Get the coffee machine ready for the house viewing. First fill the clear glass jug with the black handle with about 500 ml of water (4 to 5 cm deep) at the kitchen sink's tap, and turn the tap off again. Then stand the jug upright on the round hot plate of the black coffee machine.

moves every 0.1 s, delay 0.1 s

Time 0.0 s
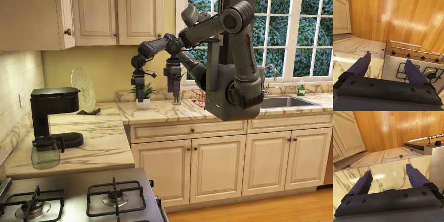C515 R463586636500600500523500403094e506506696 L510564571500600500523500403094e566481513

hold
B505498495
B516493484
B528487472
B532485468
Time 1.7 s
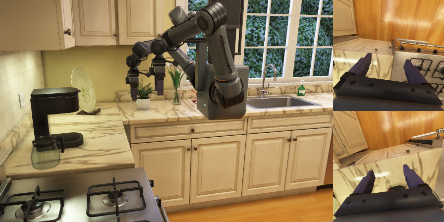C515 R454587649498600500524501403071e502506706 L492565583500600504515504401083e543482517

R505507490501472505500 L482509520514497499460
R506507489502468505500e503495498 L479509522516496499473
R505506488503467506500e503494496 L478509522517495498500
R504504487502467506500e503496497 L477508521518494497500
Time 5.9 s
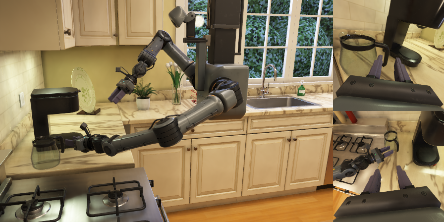C515 R432578594438567459444500583044e494502688 L381623569417513553554498584034e503586496

L476508512
L477507512
L479506512
L483504511
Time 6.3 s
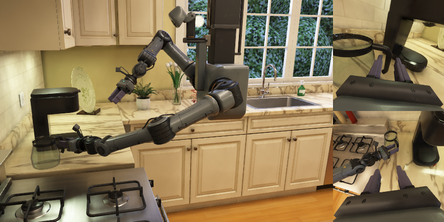C515 R432578594438567459444500583044e494502688 L371627574417513554554498584034e497589510

L488502507
L492502504
hold
hold
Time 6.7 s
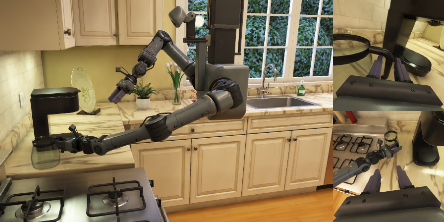C515 R432578594438567458444500583044e494502688 L366628577417513553554498584034e493590521

L500500500
L500500500500500500466
hold
hold
hold
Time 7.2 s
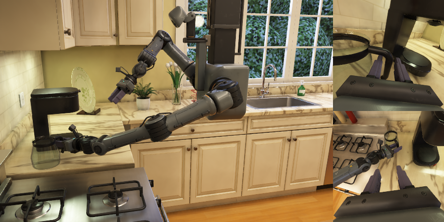C515 R432578594438567458444500583044e494502688 L366628577416513553554498584034e493590522

hold
hold
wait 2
L500496500
L500492500
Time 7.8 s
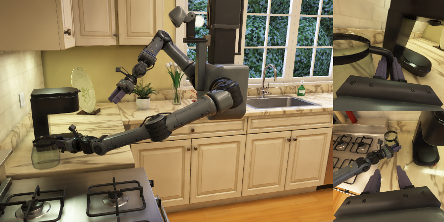C515 R432578594438567458444500583044e494502688 L366628577416513553553497584016e493590522

R501499500500499500500 L500485499
R502498500 L502479497
R506496500500498500500 L507471495
R509494501500496500500 L512467493
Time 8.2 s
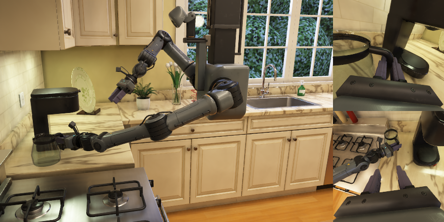C515 R432578594439567458443500582044e495502689 L367622577416514553553496585016e494588517

R512493501500494500500 L518465490499500501500
R515492502500492500500 L523465488499499501500
R515491502500491500500 L528463486
R515493502500491499500 L532462486499500501500e522477460
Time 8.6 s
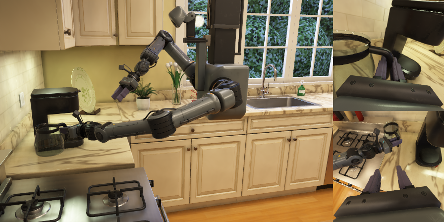C515 R437575594443567453436500577044e497502694 L375608573416514552552497585016e498580501

R514495501500490499500 L535462485499499501500e524477462
R512497502500490500500 L538464485e527480464
R510499502500490500500 L541466486e529483467
R508502502500489500500 L542467486500499501500e530483470
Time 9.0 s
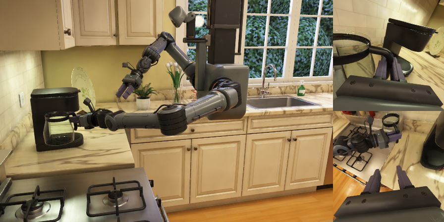C515 R444573595451567445426500567044e500504702 L390592566415514550550497586016e508570484

R504506502500489500500e500509512 L542468487
R502509503500489500500 L542470489499499501500
R500509503500490500500 L539472490
R499510503500491500500e493516509 L533479492
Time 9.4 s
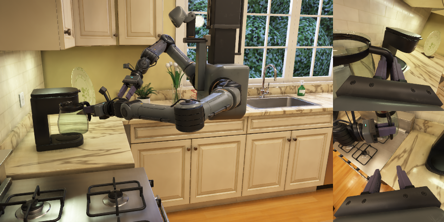C515 R446575596460567437416500554044e500508708 L410578560413514548548497588016e522563471

R498508502500494500500e493515507 L523484495
R497506501501496500500e494511504 L514489497500500501500
L506494499
hold
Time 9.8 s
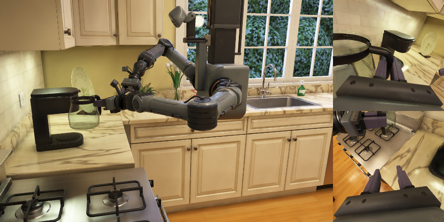C515 R446578597467567434410500545044e497514711 L421572557413514548548497588016e531560466

hold
hold
hold
B498497497
L500499500 B494493492
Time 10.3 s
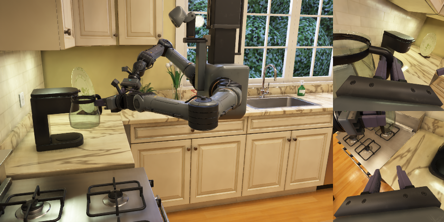C515 R446578597467568434410500544044e497514711 L421571557413513548548497588016e531560466

B489487487
L501500501499499500500 B484481482
B480477476
L500499501499500501500 B476472471
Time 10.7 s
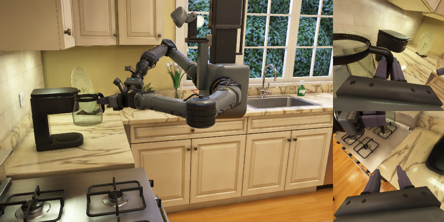C515 R449578607465568435412500548044e505514719 L423571568415514551551497586016e530560473

B472468467
L501500501 B468464462
B465460458
B462457455
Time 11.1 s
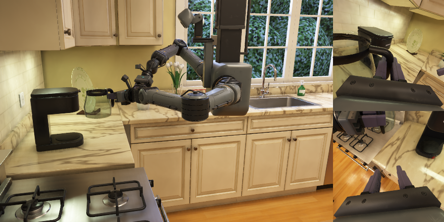C515 R460578635458568439417500556044e527514740 L430571599421514559559497580016e527560493

B459455452
B457452449
B455450447
B454449446
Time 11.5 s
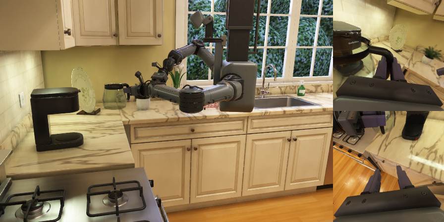C515 R481578673450568446426500568044e563514767 L447571641430514570571497571016e527560523

B453448445
B452447444
B452447443
B453448444
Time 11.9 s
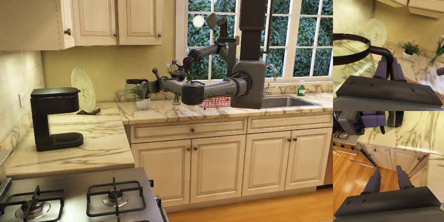C515 R513578712441568455439500579044e609514791 L473571687443514581582497558016e532560557

B454449446
B455451448
L500499499499500501500 B457453449
B459455452
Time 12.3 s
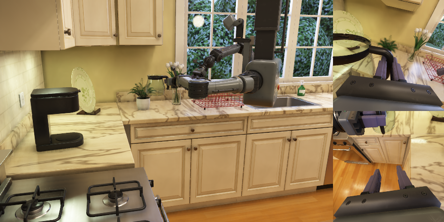C515 R550578746435568466453500588044e658514807 L507571728458514590590497543016e542560589

B462457455
R499500499499500500500 B466460459
B469465463
B473469467
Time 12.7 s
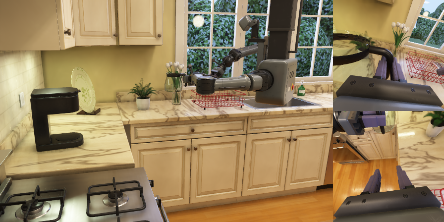C515 R585578768431567475466500594044e701514814 L540571756471514595595497530016e555560614

B477473472
L498499500 B481477477
B485482481
B489487487
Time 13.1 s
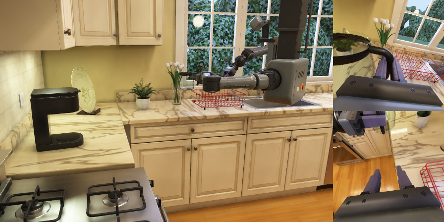C515 R609578780429567481475500597044e728515815 L563571772479514597598497521016e565560629

B494493493
B498497496
B501494494
B503486488
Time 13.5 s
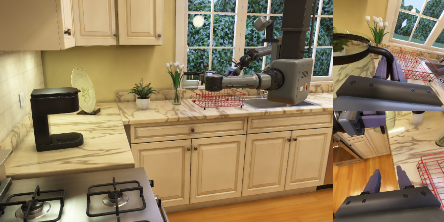C515 R616579783428567483478500597044e737515815 L570571777482514597598497519016e568560633

B504476480
B505467472
B506460465
B507453459
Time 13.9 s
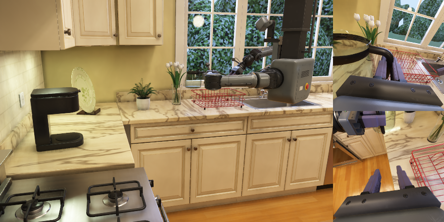C515 R626578795427567487483500599044e749514821 L580571792488514598599498513016e571560649

B508447454
B508442449
B508437445
B509434443
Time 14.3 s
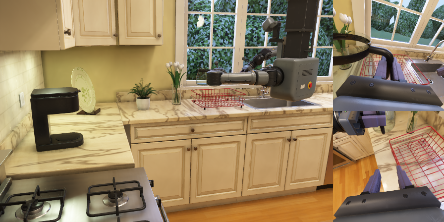C515 R655578824426567498497500600044e780514831 L609571827501514599600498499016e580560686

B509433442
B509433442
B509433442
B509435443
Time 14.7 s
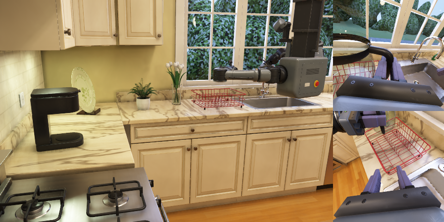C515 R698578854427567511515500599044e822515839 L652571865519514597598498481016e599560732

B508438446
B508443450
B507449455
B507455460
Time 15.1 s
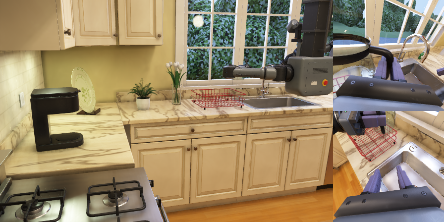C515 R742578874430567523531500595044e862515839 L699571893535514593594497465016e624560771

B506462466
B505469473
B504478481
B502487489
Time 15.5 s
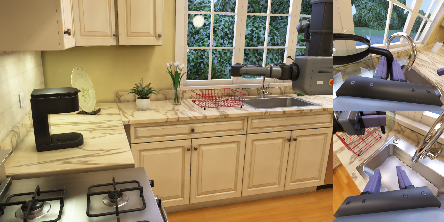C515 R772578883433567530541500591044e887515835 L731571906545514588589497455016e643560793

hold
hold
hold
L500499500
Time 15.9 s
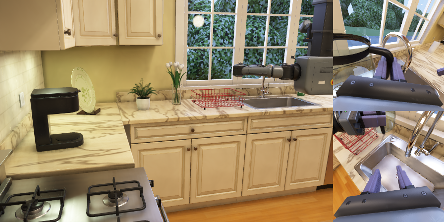C515 R777578884433567531543501590044e892515834 L737571908546514587588498453016e647560797

hold
hold
hold
R501501506 L502503500
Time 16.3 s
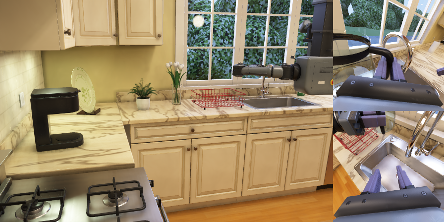C515 R777578884433567532543500590044e891514834 L737571908546514587588498453016e647560797

R502503514501500501500 L505507499501501501500
R503506525501501502500 L510514498501502501500
R505508534502501503500 L514520498500503501500
R506510543502501504500e502523514 L518526497500504500500
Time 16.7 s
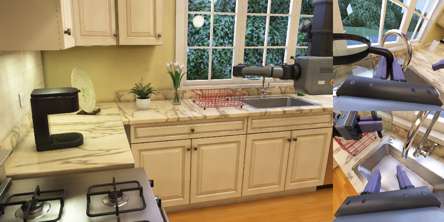C515 R778580890432566532544500590044e891517836 L739575907548514587588498452016e647562798

R506512549502501505500 L521529497501504500500
R506514551503502506500 L524533496501504501500
R506515551504502506500 L525535495501505501500
R504517550503502506500 L526535495500505501500
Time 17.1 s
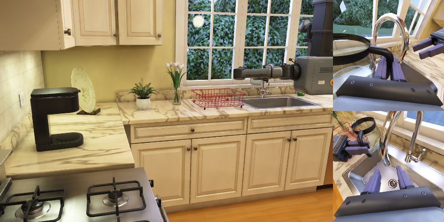C515 R780585911429560536545500589044e891527843 L748588906553514584585498447016e650569802

R503518549503502506500 L528536495500505501500e513518515
R502519549504502506500 L530534494501506500500e515518516
R501521548504502507500 L533534494501506500500e517520516
R499524545504502507500 L537531493500506501500e520521517
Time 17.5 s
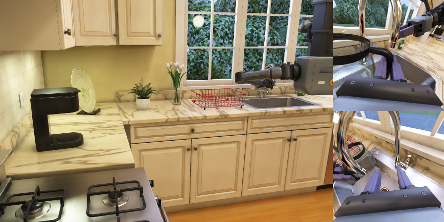C515 R782593933425552541547500588044e885537850 L761604903560514579580498440016e656577808

R497526543505503508500 L540528492500506501500e522519518
R495525538504503508500 L538522493501506500500e521515517
R495523530504502506500 L533515494501506501500
R495516521503501505500 L525509495500504501500
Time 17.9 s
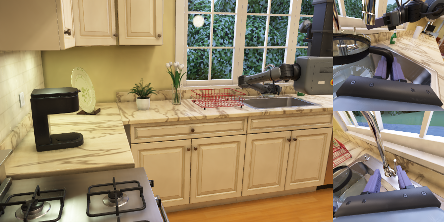C515 R782605951421541546550500587044e876551858 L778617900567513573574497432016e666586816

R496511512502501504500 L517505497500503501500
R498505506 L508501499
hold
hold
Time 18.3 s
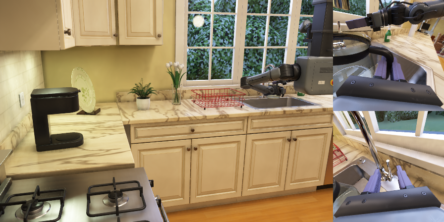C515 R781610958420535548551500586044e870559860 L786620898571514569570497429016e670588819

hold
hold
hold
R497501501
R494502503
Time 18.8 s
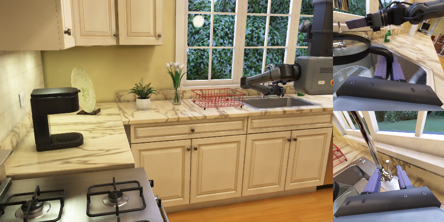C515 R780610958420535548551500586044e870559860 L786619898571514569570497429016e670588819

R489504506
R485506509 L500499500502500500500
R482508510
R480508511500501500500
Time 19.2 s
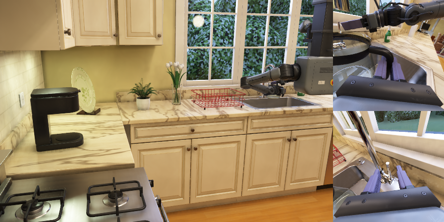C515 R776612960420535548551500586044e865562861 L786619898571513570570498429016e670588819

R481508511
R484506510
R489505507
R493503504
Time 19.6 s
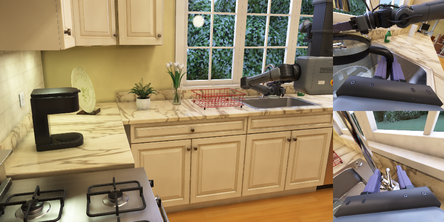C515 R768615965420535548552500586044e853567863 L786619898571513570570498429016e670588819

R497501502
R499500501
hold
R500500500500500500460
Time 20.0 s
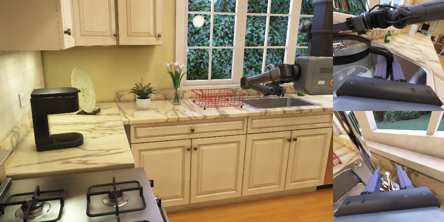C515 R766616966420535548552500586044e850568863 L786619898571513570570498429016e670588819

R500499500500500500460
R500499501500500500460
hold
hold
hold
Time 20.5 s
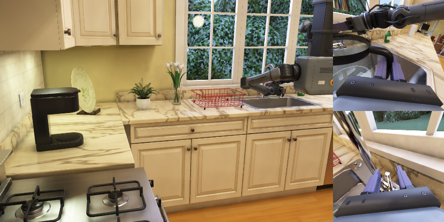C515 R766616966420535548552500586044e850568863 L786619898571513570570498429016e670588819

R500500500500500500464
hold
hold
L499500500
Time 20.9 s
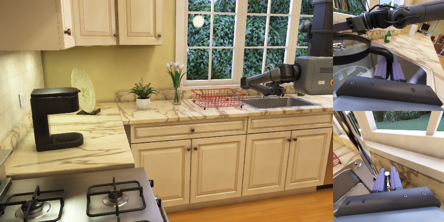C515 R766616966420535548552500586015e850568863 L786619898571513570570498429016e670588819

R500500499501500500500
R500500498503500501500
R501499496506500502500 L500499500
R501499493509500502500
R502500491512500503500
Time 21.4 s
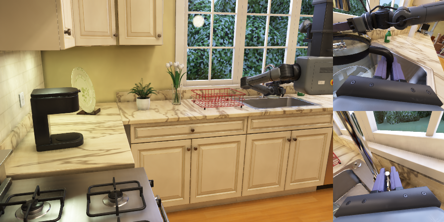C515 R766616965420532550552497585015e852569863 L786620898571513570570498429016e670588819

R502500490515500504500
R502501489516499504500
R502502488516500504500
R503503488516500504500
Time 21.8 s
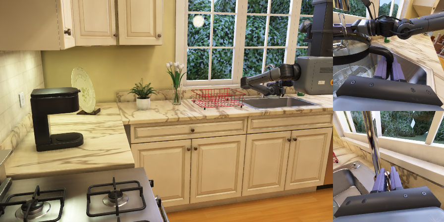C515 R767615961419517555553482583015e858573862 L786620898571513569570498429016e670588819

R502504488516500504500e500517496
R502504489515500504500
R502504490513500503500
R501504492510500502500
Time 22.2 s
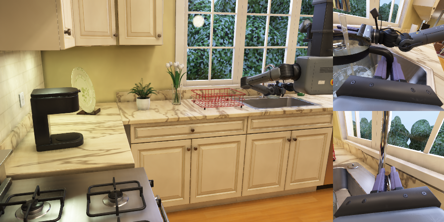C515 R769616957418499557554466577015e859580860 L786619898571513570570498429016e670588819

R501504495507500502500
R500503497504499501500
R500502498502500500500
R500502499501500500500
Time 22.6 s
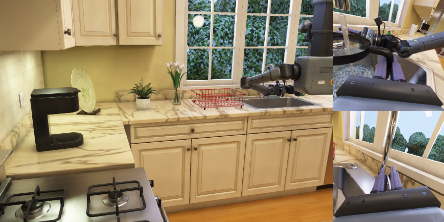C515 R769617955418490557555459573015e858585859 L786620898571513570570497429016e670588819

hold
hold
hold
hold
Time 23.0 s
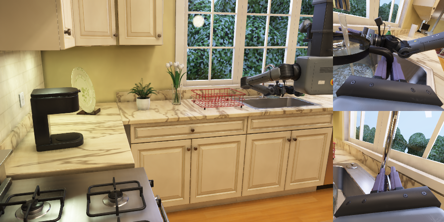C515 R769617954418490557555458572015e858585859 L786620898571513569570497429016e670588819

hold
hold
hold
hold
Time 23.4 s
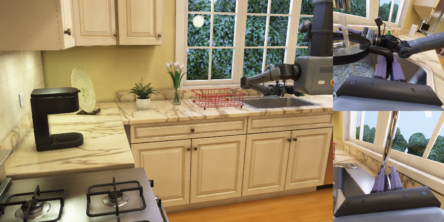C515 R769617954418490557555458572015e858585859 L786620898571513569570497429016e670588819

hold
hold
hold
hold
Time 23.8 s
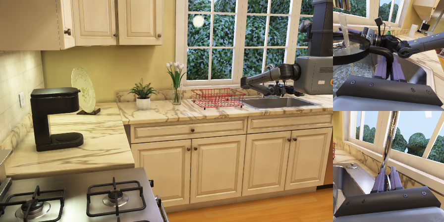C515 R769617954418490557555458572015e858585859 L786620898571513569570497429016e670588819

hold
hold
hold
hold
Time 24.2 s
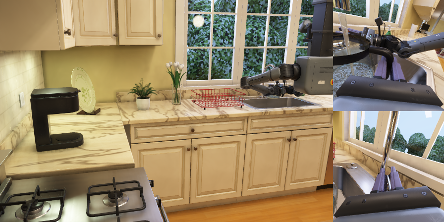C515 R769617954418490557555458572015e858585859 L786620898571513569570497429016e670588819

hold
hold
hold
hold
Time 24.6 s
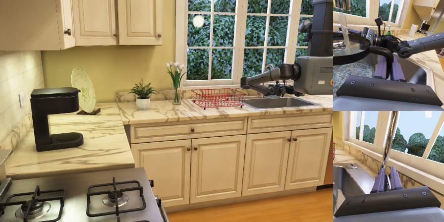C515 R769617954418490557555458572015e858585859 L786620898571513569570497429016e670588819

hold
hold
hold
hold
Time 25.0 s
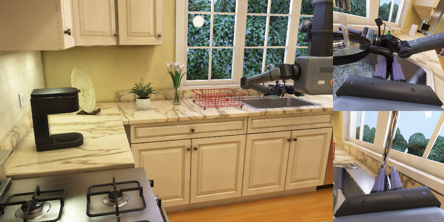C515 R769617954418490557555458572015e858585859 L786620898571513569570497429016e670588819

hold
hold
hold
hold
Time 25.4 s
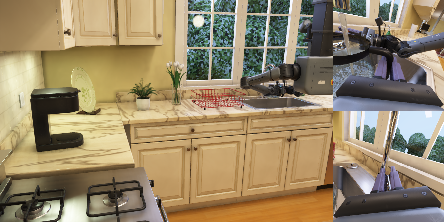C515 R769617954418490557555458572015e858585859 L786620898571513569570497429016e670588819

hold
hold
hold
hold
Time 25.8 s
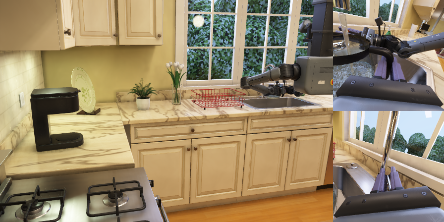C515 R769617954418490557555458572015e858585859 L786620898571513569570497429016e670588819

hold
hold
hold
hold
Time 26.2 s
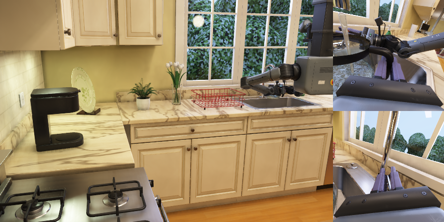C515 R769617954418490557555458572015e858585859 L786620898571513569570497429016e670588819

hold
hold
hold
hold
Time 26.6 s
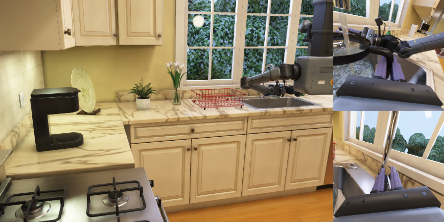C515 R769617954418490557555458572015e857585859 L786620898571513569570497429016e670588819

hold
hold
hold
hold
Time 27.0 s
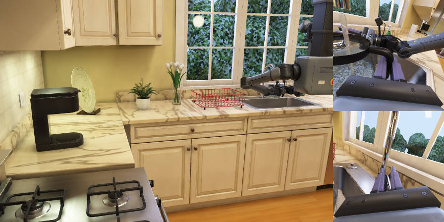C515 R769617954418490557555458572015e857585859 L786620898571513569570497429016e670588819

hold
hold
hold
hold
